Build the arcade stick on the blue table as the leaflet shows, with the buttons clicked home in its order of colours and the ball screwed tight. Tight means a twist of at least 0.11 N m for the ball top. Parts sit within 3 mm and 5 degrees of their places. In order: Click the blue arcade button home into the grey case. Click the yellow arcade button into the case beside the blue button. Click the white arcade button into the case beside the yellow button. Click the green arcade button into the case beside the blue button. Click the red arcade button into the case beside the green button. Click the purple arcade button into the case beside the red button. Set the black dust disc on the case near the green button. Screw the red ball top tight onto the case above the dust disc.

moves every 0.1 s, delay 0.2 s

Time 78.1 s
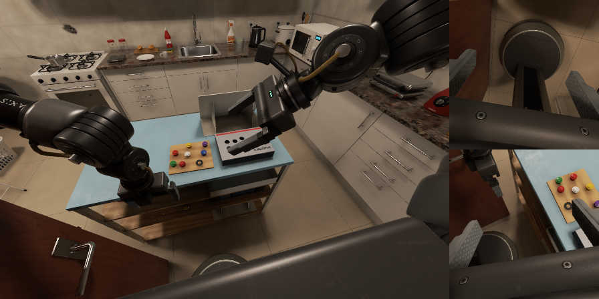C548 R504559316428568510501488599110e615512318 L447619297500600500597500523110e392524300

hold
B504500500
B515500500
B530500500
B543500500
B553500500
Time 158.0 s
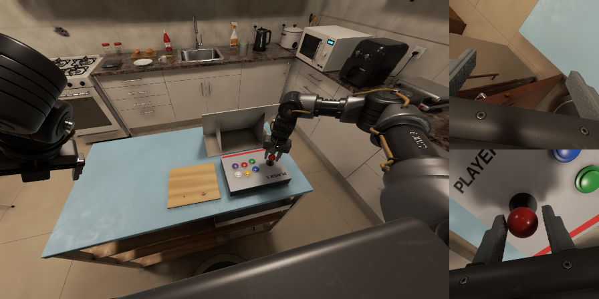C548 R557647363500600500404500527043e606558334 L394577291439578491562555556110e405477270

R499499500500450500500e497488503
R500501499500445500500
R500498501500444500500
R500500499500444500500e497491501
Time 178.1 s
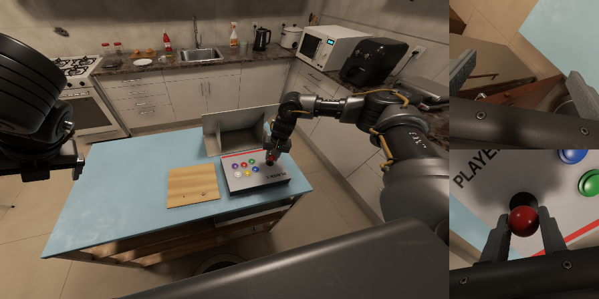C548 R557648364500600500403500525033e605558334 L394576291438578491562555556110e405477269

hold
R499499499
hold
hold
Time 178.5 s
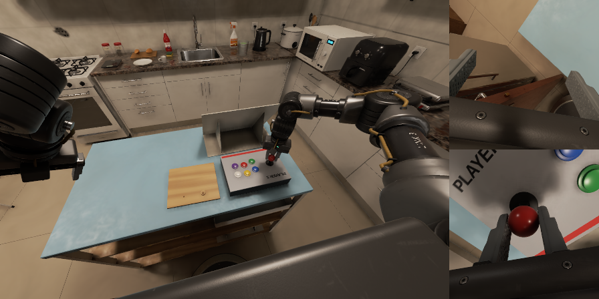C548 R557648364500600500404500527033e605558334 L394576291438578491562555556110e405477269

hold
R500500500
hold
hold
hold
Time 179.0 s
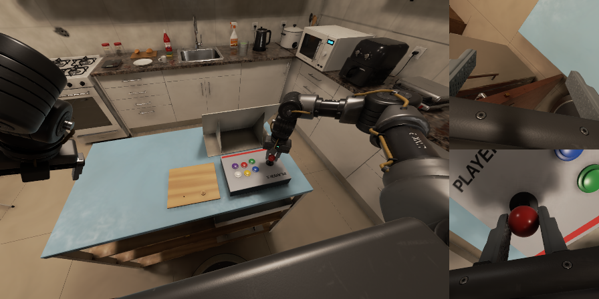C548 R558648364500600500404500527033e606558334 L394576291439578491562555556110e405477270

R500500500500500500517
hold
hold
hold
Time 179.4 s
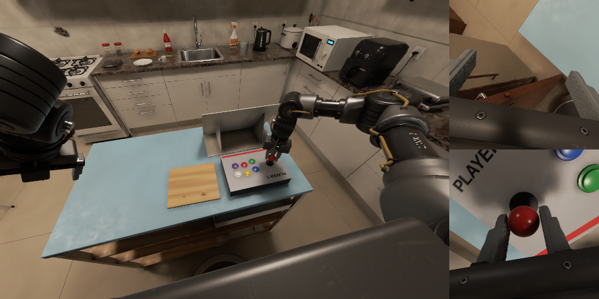C548 R558648364500600500404500527050e606558334 L394576291439578491562555556110e405477269

R500499499500500500512
R499495499502498499500
R498487500504495499538e500485502
R500479501507491498500e504477500
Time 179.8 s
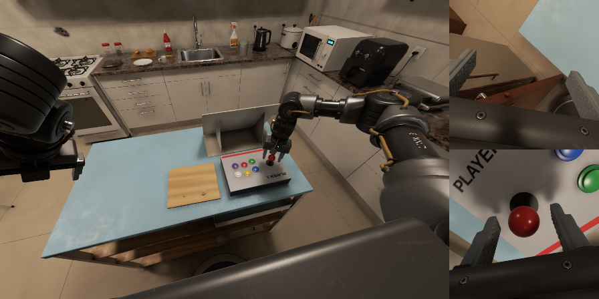C548 R558647364500600501403500526062e606558334 L394576291439578491562555556110e405477269

R503473502509488497500e506469497
R507473503511487496500e508473495
R510476503511486496500e512480492
R513479503511486496500e518488489
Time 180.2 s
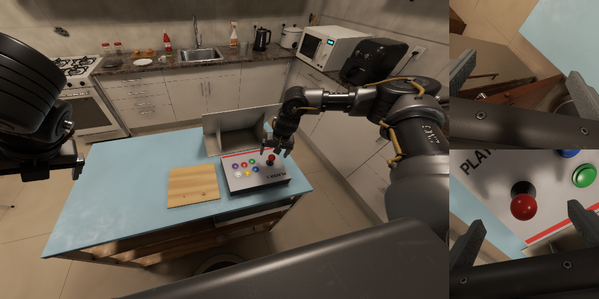C548 R559638365503599514401502511100e608548333 L394577291439578491562555556110e405477270

R516482503511486496500e520490487
R517481504511485496500
R517482503511485496500
R516481504511486496500
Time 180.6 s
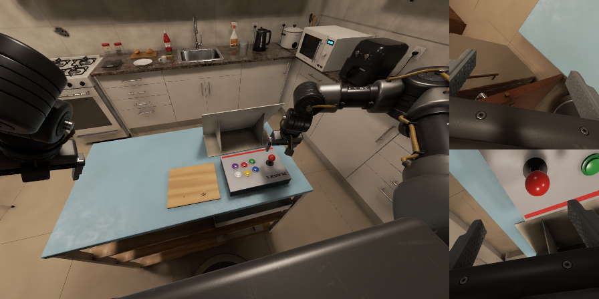C548 R565629366504595530401507491100e615543328 L394576291439578491562555556110e405477269

R516482504511486496500
R515482504511486496500
R515482503511486497500
R513484502510489497500
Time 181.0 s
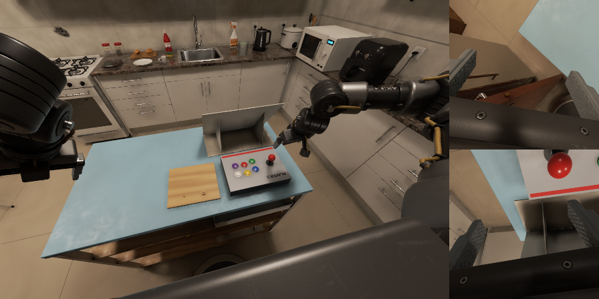C548 R571622368501589545405515473100e625542321 L394576291439578491562555556110e405477269

R511487502508491498500
R506493501504495498500
R502497501502498499500
hold
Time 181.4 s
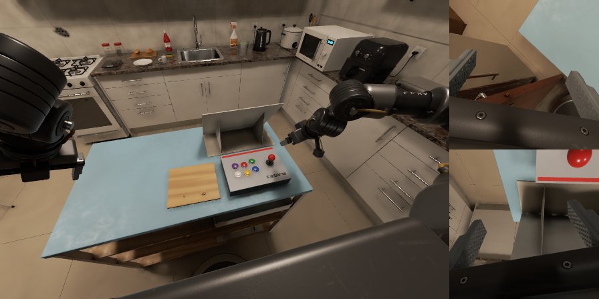C548 R575617368497584554410521463100e633543313 L394576291438578491562555556110e405477270

hold
hold
hold
hold
hold
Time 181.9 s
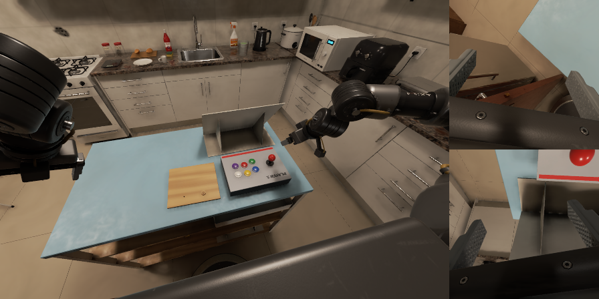C548 R576616368498583555410522462100e633543313 L394576291439578491562555556110e405477269

hold
hold
hold
hold
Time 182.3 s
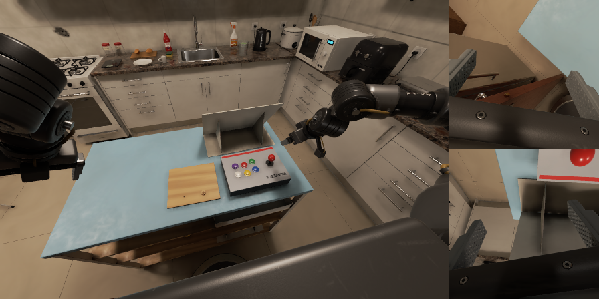C548 R576616368498584555410522462100e633543313 L394576291439578491562555556110e405477269

hold
hold
hold
hold
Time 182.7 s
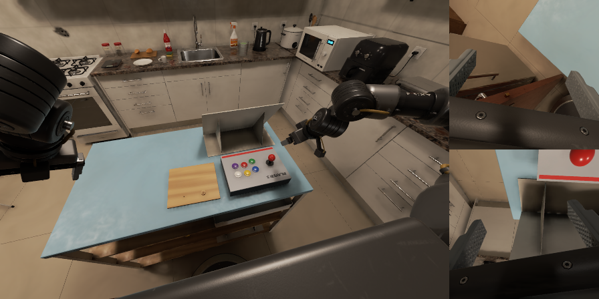C548 R576616369498584555410522462100e633543313 L394576291439578491562555556110e405477269

done
